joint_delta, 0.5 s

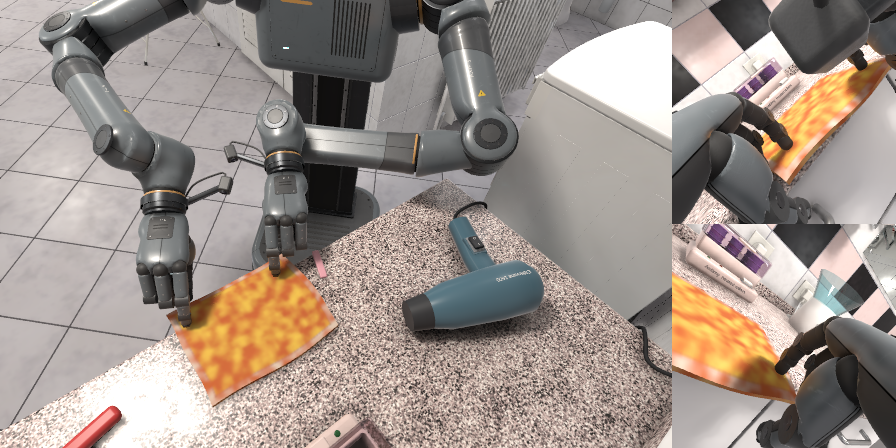R joints 39 61 -43 106 -155 38 -129, 648 -125 801, 48 14 -87, 83 24 50, 32, tips 17 13 124, 26 79 125, 6 44 75, -13 40 67. L joints 57 32 -83 114 -3 -106 105, 540 -2 803, 45 13 -88, -85 -24 -47, 33, tips 17 -13 123, 27 -80 125, 6 -44 75, -13 -40 67. Torso joints 506. Camera 916 98 1354, -64 -3 -77, -13 99 7

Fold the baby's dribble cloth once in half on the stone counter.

R251260761487420375221488t500508500i500491500m500500500r500500500 L513478401435350476562489t500493500i500508500m500500500r500500500 T502
